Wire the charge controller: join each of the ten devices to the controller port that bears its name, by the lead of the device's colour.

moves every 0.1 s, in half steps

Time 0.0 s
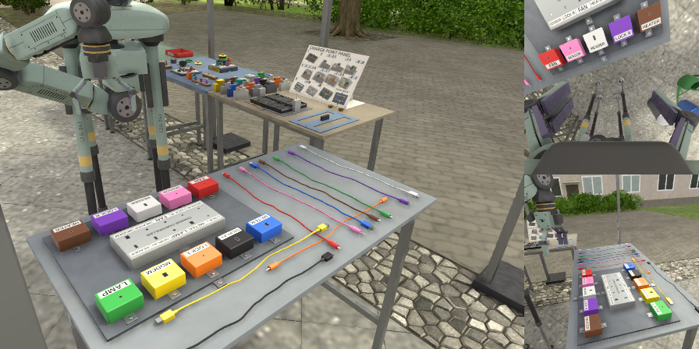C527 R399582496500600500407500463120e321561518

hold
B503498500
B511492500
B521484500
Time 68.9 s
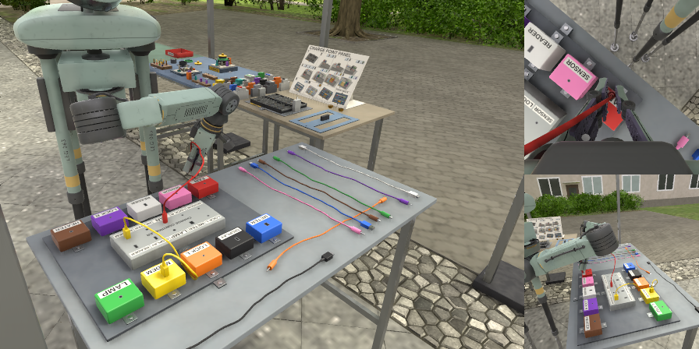C527 R449632518460591505514500599011e413571448

R473498512
R486490508
R498482501
R520484491
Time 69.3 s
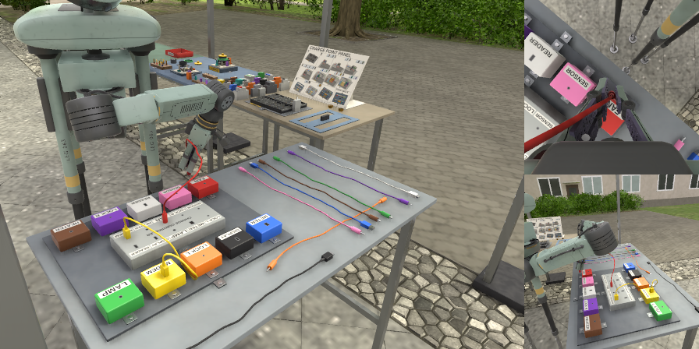C527 R447630519460591506514500599011e411569448

R538492482
R546500480
R546506480
R535506486
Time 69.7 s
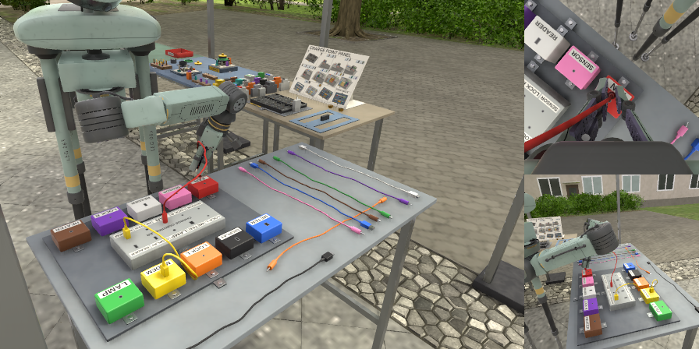C527 R456630515459591506515500599011e415570449

R524504490
R513502495
hold
R502500499
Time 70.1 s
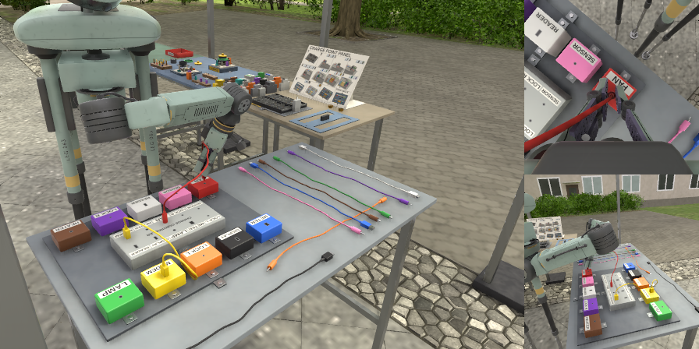C527 R458630514459591506514500599011e417571449

R502500499
hold
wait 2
R500502500
R502506499
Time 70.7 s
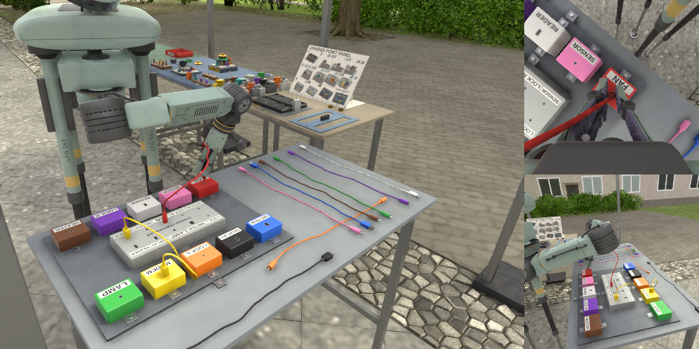C527 R459630514459591506514500599011e417571449

R501510497
R501510497
R500510500
R500510500
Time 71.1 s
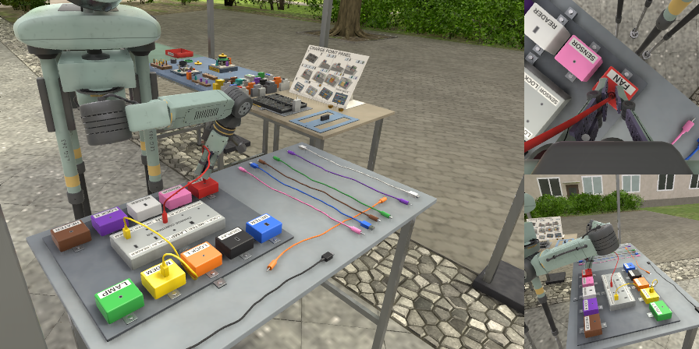C527 R459632513459591506514500599011e417572449

R500512500
R500514500
R500514500
R500518500
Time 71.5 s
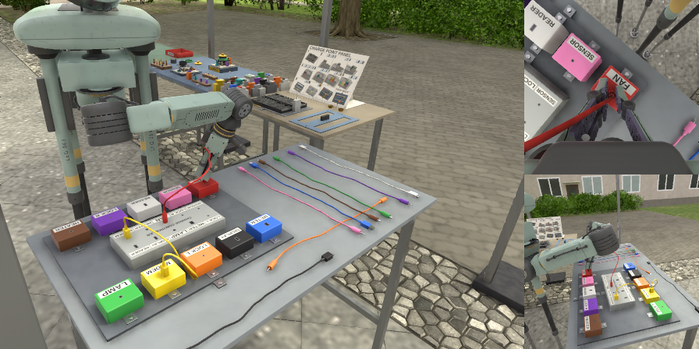C527 R459634513459591506514500599011e417573449

R499520498
R499522498
R500520500
R502500499500500500500
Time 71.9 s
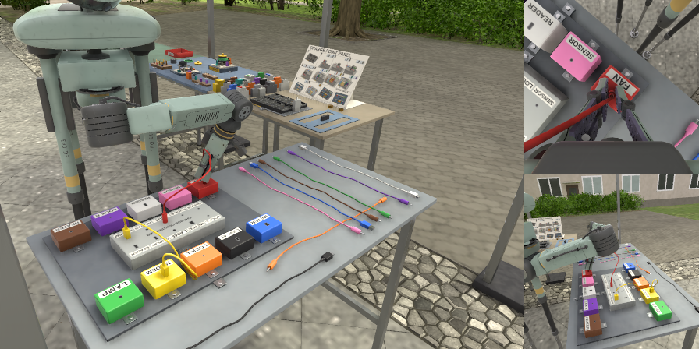C527 R459635513459591506514500599011e417573449

hold
hold
hold
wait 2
R500500500
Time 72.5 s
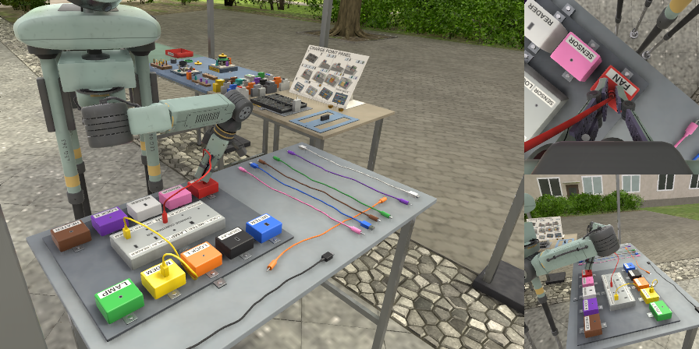C527 R459635513459591506514500599011e417573449

R500498500
hold
hold
R500498500500500500510
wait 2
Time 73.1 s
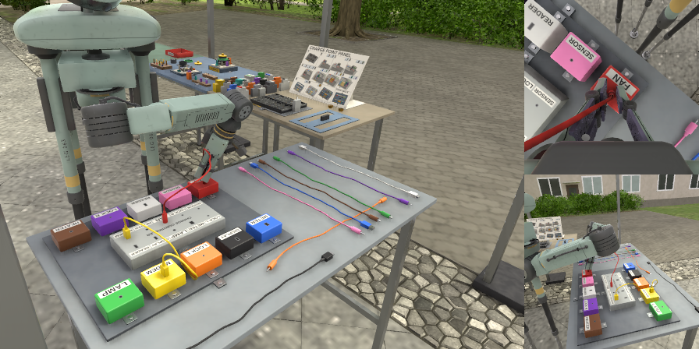C527 R459635513459591506514500599018e417573449

hold
R504492498
R510480497
R521460498499500498500
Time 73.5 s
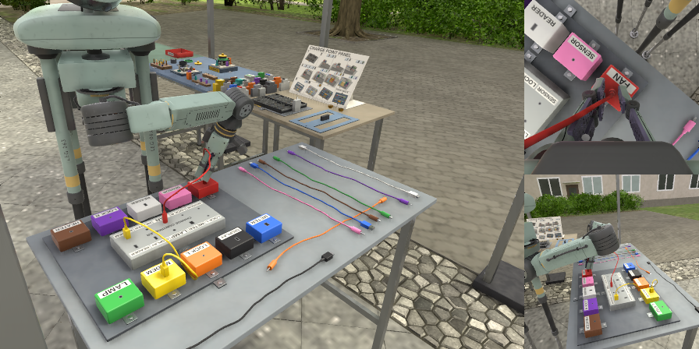C527 R460632513459591506514500599022e417572449

R534440495500500496500
R545430494499500489500
R553430492497500486500
R546450493497500486500
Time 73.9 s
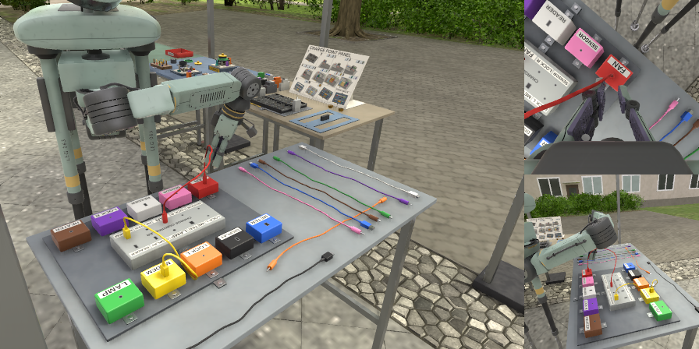C527 R469618512466594505514500599022e419566453

R532484496499500489500
R517504498
hold
hold
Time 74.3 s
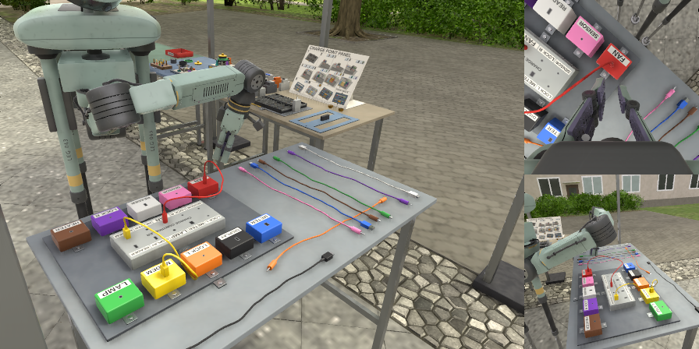C527 R474617511470595505514500599022e420565454

hold
hold
B499501500
B497507500
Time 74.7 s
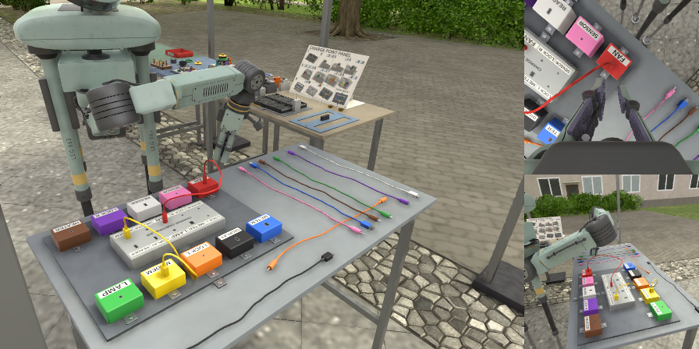C527 R474617511470595505514500599022e420565454

B494517500
B491526500
B488532500
B487534500
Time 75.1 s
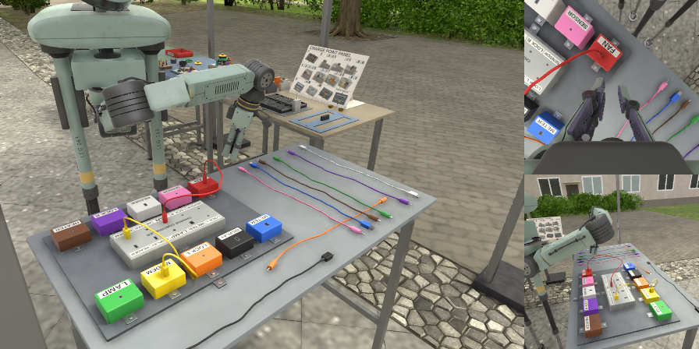C527 R481617518470595505514500599022e428565461

B488533500
B489529500
B492522500
B495513500
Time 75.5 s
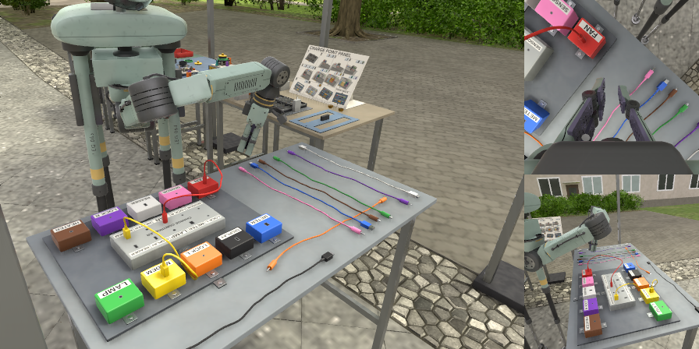C527 R492617528470595504514500599022e438565470

hold
hold
hold
hold
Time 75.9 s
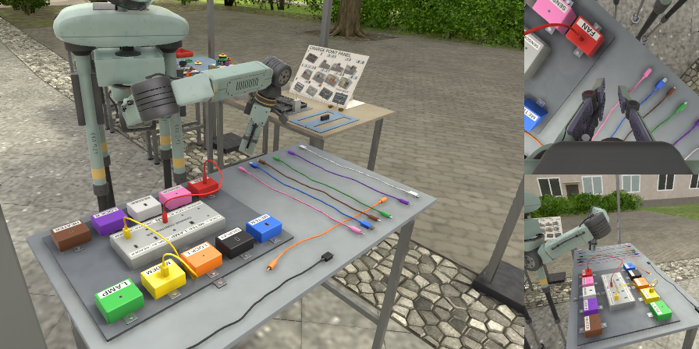C527 R492617528470595504514500599022e439565471

hold
hold
E499500
E486502
E458506
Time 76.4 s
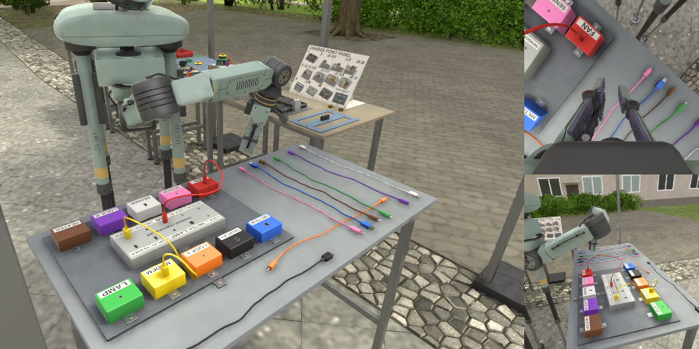C527 R492617528470595504514500599022e439565471

E426511
E402515
E398516
E414513
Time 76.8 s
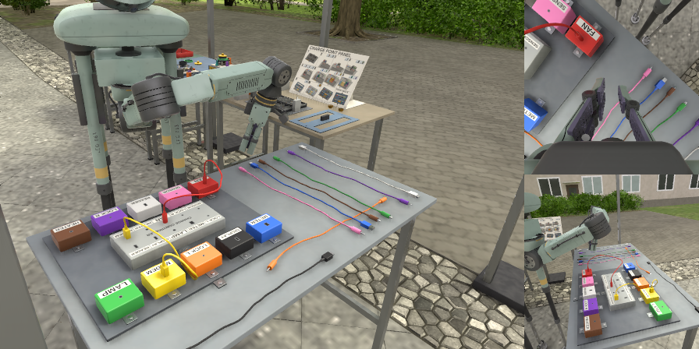C527 R492617528470595504514500599022e439565471

E446508
hold
hold
hold
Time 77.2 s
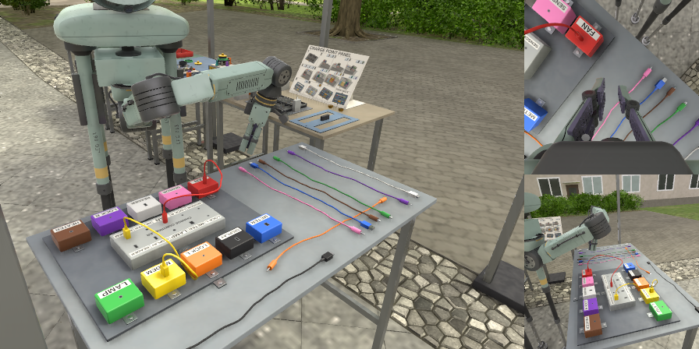C527 R492617528470595504514500599022e439565471

hold
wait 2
R498492499498500487507
R500484496496498475500
R511478476497492466500
